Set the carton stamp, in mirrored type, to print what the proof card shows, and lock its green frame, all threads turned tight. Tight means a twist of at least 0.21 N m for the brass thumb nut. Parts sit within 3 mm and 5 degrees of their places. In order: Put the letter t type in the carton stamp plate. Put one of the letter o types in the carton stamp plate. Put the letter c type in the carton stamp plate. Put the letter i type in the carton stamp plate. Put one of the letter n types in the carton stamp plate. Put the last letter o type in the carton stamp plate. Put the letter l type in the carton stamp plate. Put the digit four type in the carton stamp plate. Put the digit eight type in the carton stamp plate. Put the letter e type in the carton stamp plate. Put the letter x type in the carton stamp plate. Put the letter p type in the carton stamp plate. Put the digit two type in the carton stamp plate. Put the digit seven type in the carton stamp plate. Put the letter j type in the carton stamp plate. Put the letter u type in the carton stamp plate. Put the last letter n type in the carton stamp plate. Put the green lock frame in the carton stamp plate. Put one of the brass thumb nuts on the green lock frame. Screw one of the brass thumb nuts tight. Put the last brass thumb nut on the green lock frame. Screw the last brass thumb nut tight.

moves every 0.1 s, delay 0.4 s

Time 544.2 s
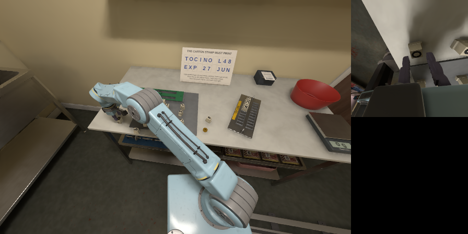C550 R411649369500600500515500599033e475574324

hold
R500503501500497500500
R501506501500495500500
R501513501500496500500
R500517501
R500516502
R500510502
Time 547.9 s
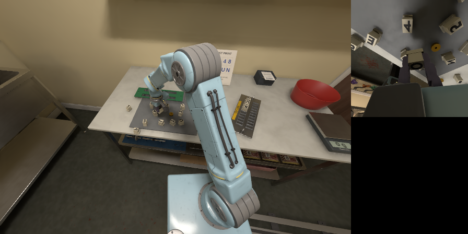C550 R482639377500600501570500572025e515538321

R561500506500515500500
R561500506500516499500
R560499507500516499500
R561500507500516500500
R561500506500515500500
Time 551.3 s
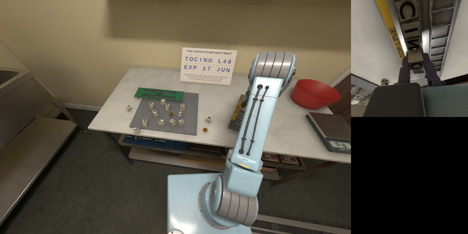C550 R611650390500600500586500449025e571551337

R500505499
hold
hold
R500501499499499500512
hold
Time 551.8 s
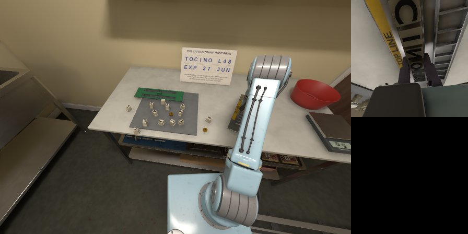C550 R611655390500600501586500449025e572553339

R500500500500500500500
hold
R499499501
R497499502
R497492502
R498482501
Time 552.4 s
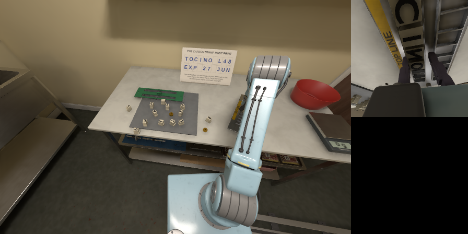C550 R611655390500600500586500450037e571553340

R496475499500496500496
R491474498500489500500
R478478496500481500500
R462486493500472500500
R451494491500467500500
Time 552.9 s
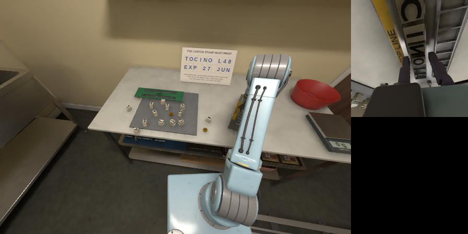C550 R610649391500600500587500450037e570550337

R449498489500466500500
R449500489500466500500
R449500490500466500500
R448500490499466500500
R448500490499466500500
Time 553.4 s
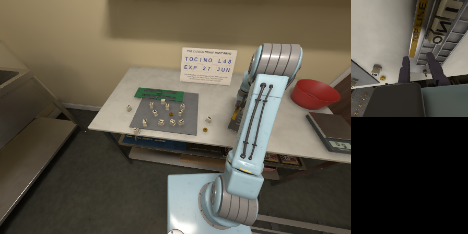C550 R592641387500600500600500495033e562539328

R449500490500466500500
R450500489500466500500
R449499490500466500500
R449500490500467500500
R449500490500466501500
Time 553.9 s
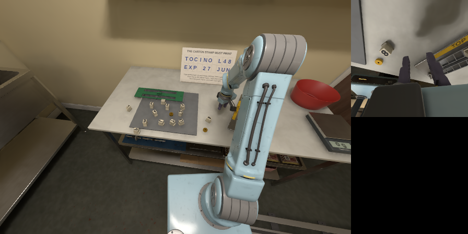C550 R564641381500600500582500557033e554534323

R448500489500466501500
R450500490500467500500
R449500490500466500500
R449500489500466500500
R450500489500467500500e481503501
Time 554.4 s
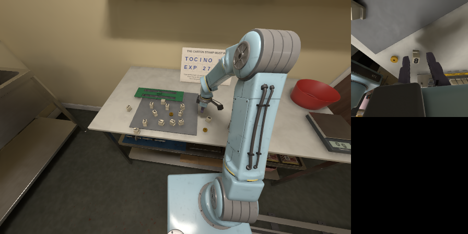C550 R535641376500600500530500595033e546531320

R448500490500466500500e480504503
R449500490500466500500
R452502490500466501500
R457505491500467501500
R466509493500467500500
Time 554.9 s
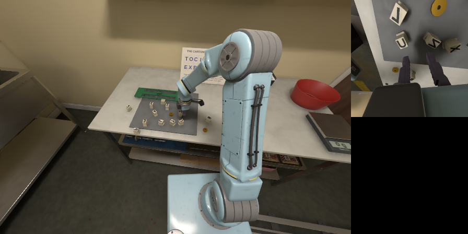C550 R507641370501600500466500594033e536532321

R477513495500466500500
R488512498500471500500
R496509500500480501500
R499505500500488501500
hold
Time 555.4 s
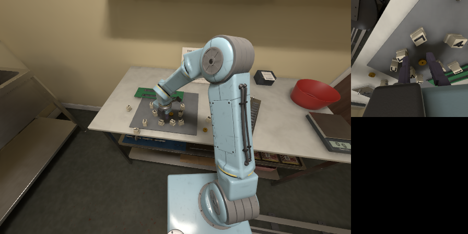C550 R485644365501600500415500553033e529538327

hold
hold
hold
hold
hold
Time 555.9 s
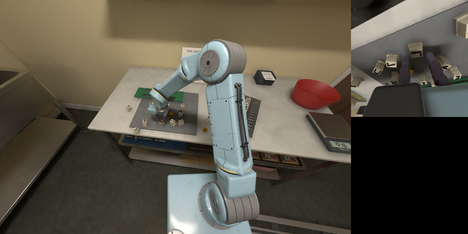C550 R482648365500600500404500528033e530540330

hold
R500502499500501500500
R500505499500502500500
R500512499
R500518500
R499516501
R498511501500500500467
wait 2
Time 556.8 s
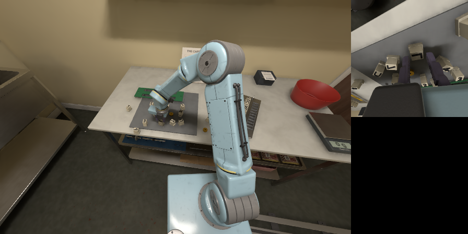C550 R482652365500600500405500530033e528542332

R500500500
hold
hold
R500499500
R500492500
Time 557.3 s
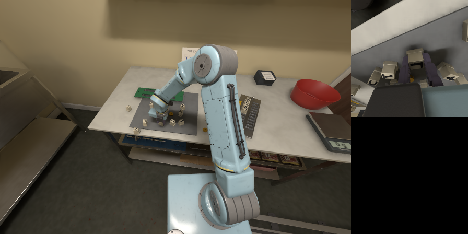C550 R482655365500600500405500530025e527544333

R501482500500501500500
R503471500500505500500
R507466501500512500500
R523472503500522500500
R539483505500530500500
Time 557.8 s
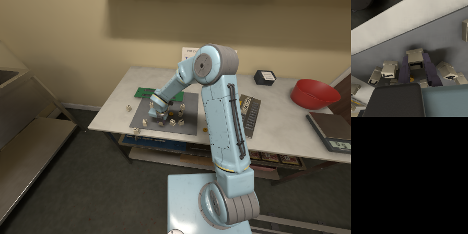C550 R482652365500600500405500531025e528542331

R548492506500534500500
R549497506499534500500
R549499506499534499500
R550500506500535499500
R550500506500534500500
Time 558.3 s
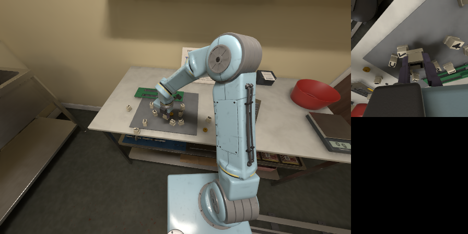C550 R494640366500600500423499564025e536533321

R549500506500533500500
R550500506500534500500
R550500506500534499500
R550500506500534499500
R549500506500534500500
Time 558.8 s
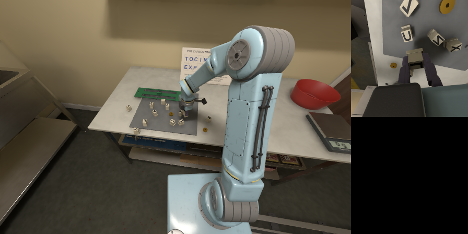C550 R522639370500600500478500598025e545529317

R549500506500534500500
R549501506500534500500
R549500506500534500500
R550500506500534500500
R550500506500534500500
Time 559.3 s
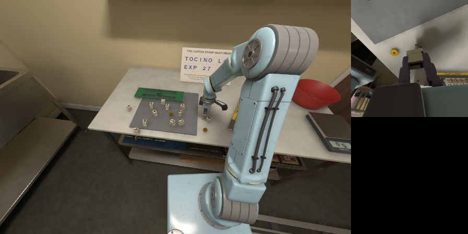C550 R549639373500600500543500590025e553529316

R549500506500534500500
R549500506500534500500e510509511
R548501506500534500500
R545502506500534499500
R540503505499533499500
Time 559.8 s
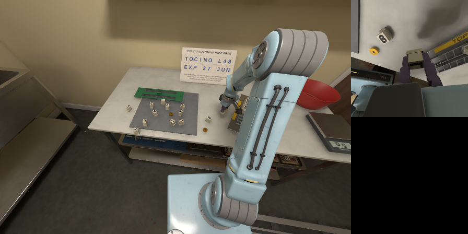C550 R576639376500600500589500545025e561532319

R530506504500533500500
R521509502500532500500
R511508501500525500500
R503506501500517500500
R501503500500509500500
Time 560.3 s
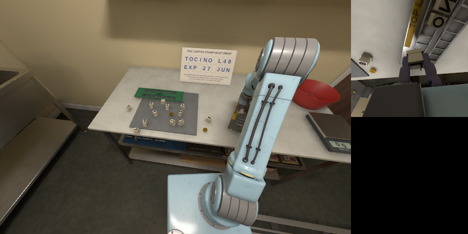C550 R600640379500600500598500481025e566539326

hold
hold
hold
hold
hold
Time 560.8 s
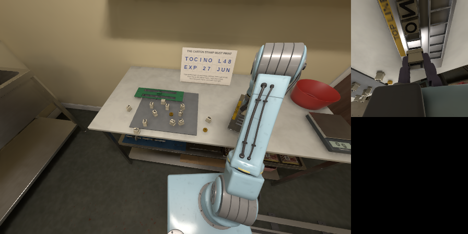C550 R605643379500600500586500449025e566541329

hold
R499502500
R499506501
R500514501
R501521500
R500519500
R500514500
R500510499
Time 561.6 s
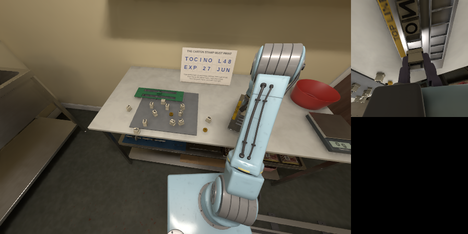C550 R605646380500600500586500449025e566543331

R500509500
R500505500
R500502500
hold
hold
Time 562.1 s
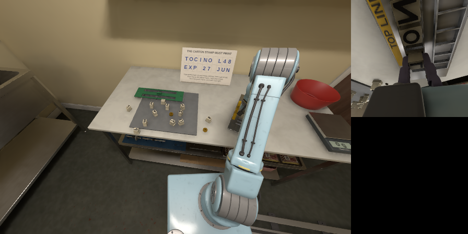C550 R605654380500600500586500449025e568546334

R500502500500500500512
hold
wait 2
R499499501
R497498502
R496492502
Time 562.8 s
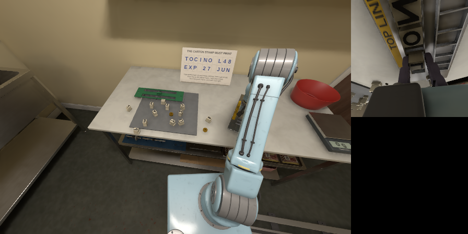C550 R605655380501600500586499449037e568547334

R498482501
R496475500500497500496
R491473500500490500500
R476478500500483500500
R456487501500476500500
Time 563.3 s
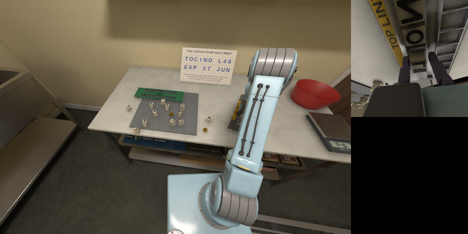C550 R603651380500600500586500449037e566545333

R443495501500471500500
R440498501500470500500
R440499500500470500500
R440500501500471500500
R439500501499470500500
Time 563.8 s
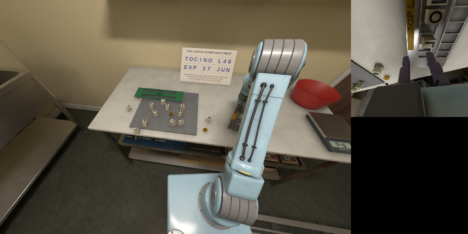C550 R589641381500600500597500477033e559536326

R439500501500470500500
R439500500500471501500
R440500500500471501500
R440500501500470500500
R440500501500470500500
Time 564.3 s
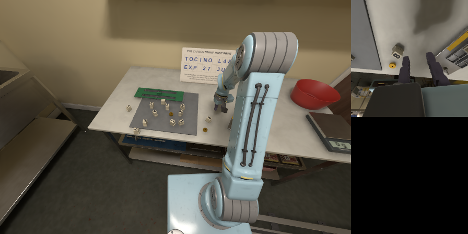C550 R556641381501600500594500534033e547533323

R440500501500471500500
R441500500500471500500
R440500500500470500500
R440500501500471501500
R439500501500471501500
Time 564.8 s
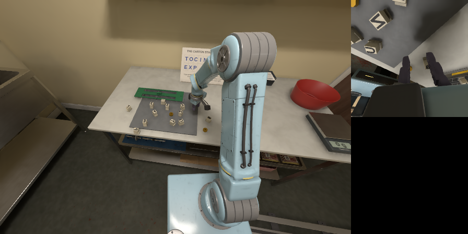C550 R523641381500600500561500579033e536535324

R441501500501471500500
R446502500501471500500
R452505500500470500500
R465509501500471500500
R477512501500471501500
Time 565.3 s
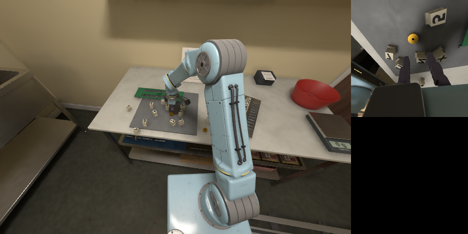C550 R487641382500600500503500600033e523541328

R488511500500475501500
R496509500500482500500
R499504500500490500500
R500502501500496500500
hold
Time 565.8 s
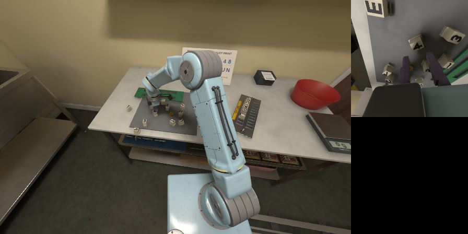C550 R469646382500600500454500589033e517549335

hold
hold
hold
hold
hold
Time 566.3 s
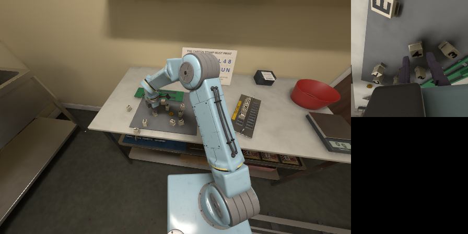C550 R469647382500600500442500582033e517550336

R500503500500499500500
R501507500500498500500
R501513500
R500517500e494507503
R499516501
R498511501500500500467
R499505501
hold
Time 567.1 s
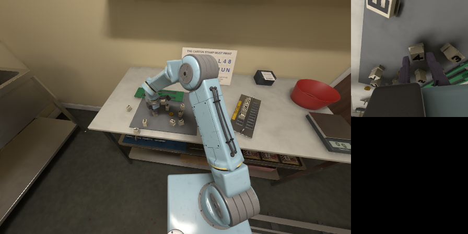C550 R469653382500600500441500581033e516552337

hold
hold
hold
R500499500
R500492500
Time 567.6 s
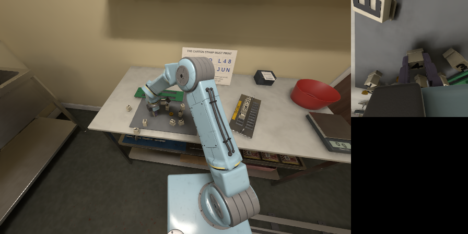C550 R469655382500600500441500581025e515554338

R501482500
R503471500501505500500
R508465500500511500500
R527471498500519500500
R548482498500527500500
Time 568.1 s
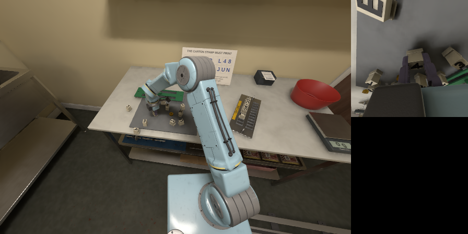C550 R469652382500600500441500581025e516552337

R557492497499529500500
R560497497499530500500
R560500496500530500500
R560500496500530500500
R559500496500530500500
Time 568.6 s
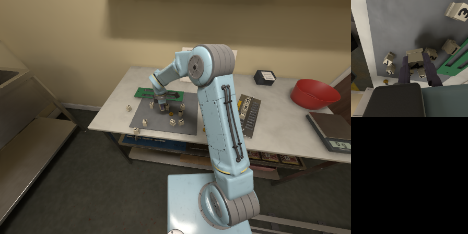C550 R487639381500600500477500597025e526540328

R560500497500530500500
R560500496499530500500
R560500497499530500500
R560500497500530499500
R560500496500530499500
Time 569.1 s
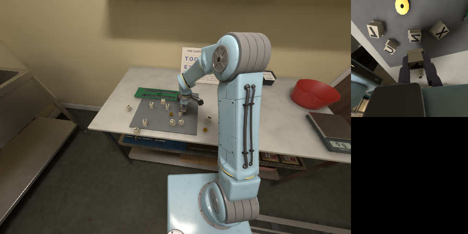C550 R523639379499600501540500592025e539533322

R560500496500530500500
R559500497500529500500
R560500497500530500500
R560500496500530500500
R560501496500530500500
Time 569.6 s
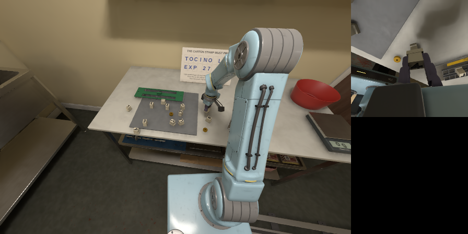C550 R553639377500600500580500560025e550531319

R558501497499529500500
R552502498499530500500
R542504497500530499500
R530506498500530499500
R521508499500528500500
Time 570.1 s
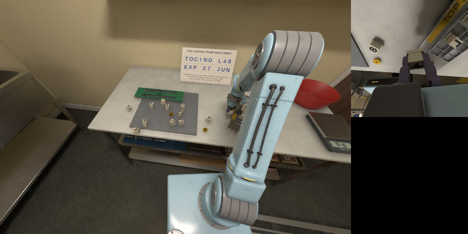C550 R586639375499600500600501506025e561533320

R511508500500522500500
R504506500500514500500
R500503500500507500500
hold
hold
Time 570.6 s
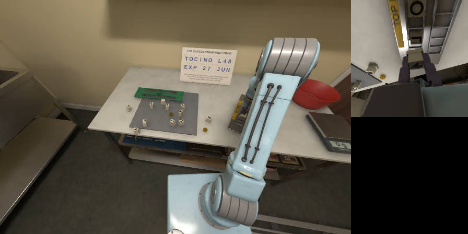C550 R601643374500600500589500455025e565537325

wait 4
R500502500
R500506500
R500514500
R500520500e501509511
R500518500
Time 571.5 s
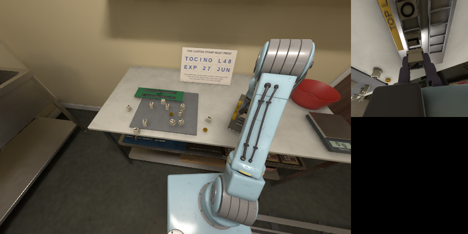C550 R601643374500600500586500449025e565538326

R500513500
R500510500
R500508500
R500505500
hold
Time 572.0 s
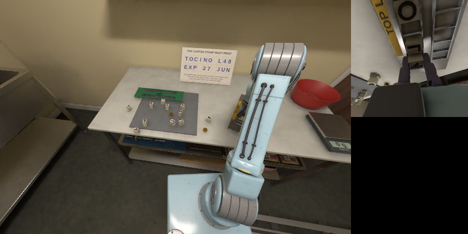C550 R601652374500600500586500449025e566542330

hold
R500501500500500500512
hold
hold
hold
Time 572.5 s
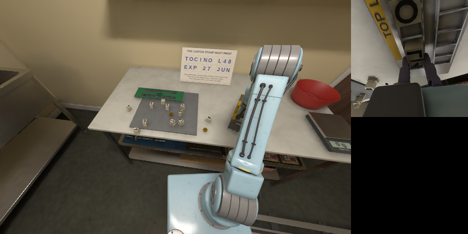C550 R601654374500600500586500449025e567543332

R499499501
R497498502
R496492502
R498482501
R496475500500500500496
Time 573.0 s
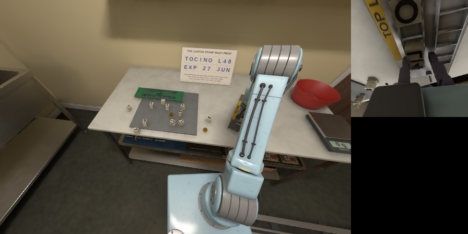C550 R601654374500600500586500449037e566543332

R491473500500501500500
R477478500500502500500
R460488501500504500500
R449495502500504500500
R445498502500504500500
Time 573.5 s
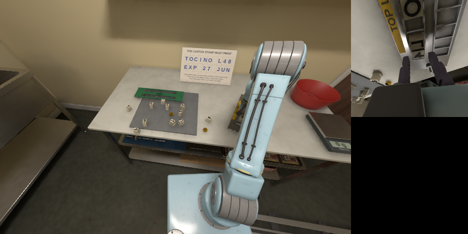C550 R598644375500600500586500449033e562538327

R445500501500504500500
R446501501500504501500
R450504501500504501500
R456509501499504500500
R467514501499504500500
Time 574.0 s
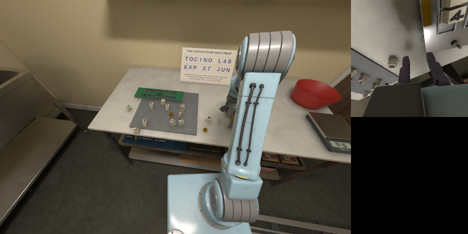C550 R569641376500600501581500442033e547533323

R480517501500504500500
R491515500500503500500
R497511500500502501500
R500505500500502500500
R500502500500501500500
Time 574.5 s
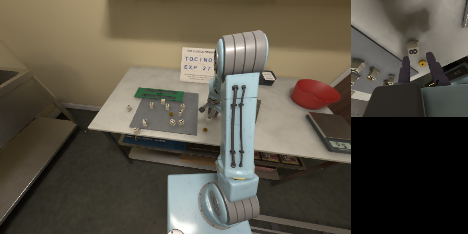C550 R551647376500600500577500436033e535535324

hold
hold
hold
hold
hold
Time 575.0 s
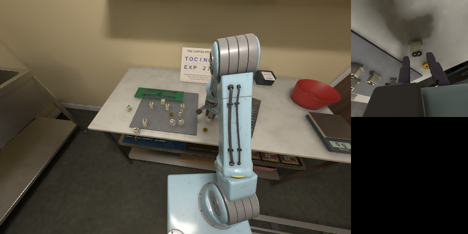C550 R550650376500600500575500434033e535536326

hold
R501502501
R502505501
R502512500
R501517500
R501516499
R502510498
R501505499
hold
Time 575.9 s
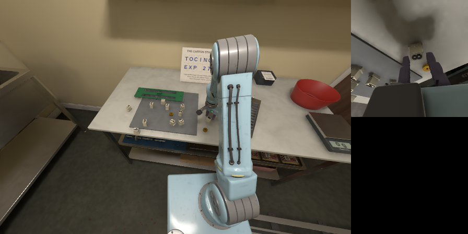C550 R551653376500600500575500434033e536539329

R500500500
R500499500500500500467
R500500500
hold
hold
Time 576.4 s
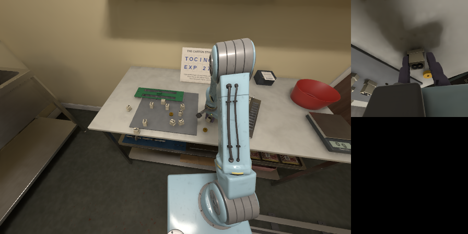C550 R552657376500600500575500434033e536540331

hold
hold
R500499500
R500492500
R500483500
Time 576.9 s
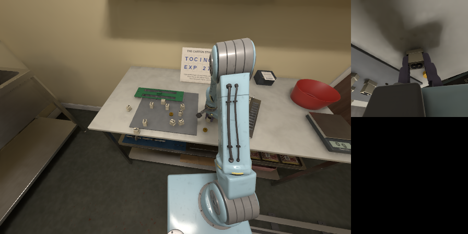C550 R552657376500600500575500434025e536540331

R501471500
R505464499500499500500
R521467497500497500500
R538477495500496500500
R548488493500496500500
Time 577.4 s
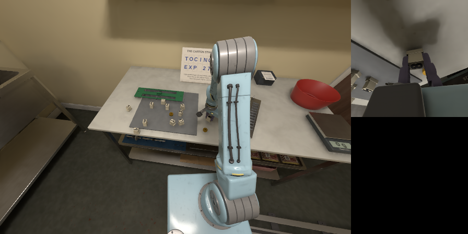C550 R552652376500600500575500434025e536536326

R551496492500496500500
R553499492500496500500
R552501493500496500500
R547502493500495499500
R541504494500495499500
